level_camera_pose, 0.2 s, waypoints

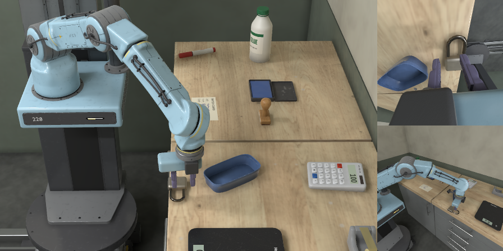R -3 1004 1139, 1 100 1, -99 1 -12, 34. Camera 1051, 0 59 81, 100 1 0
R499751535501600501401501488034

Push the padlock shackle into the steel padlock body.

R497750536503600505409505458072
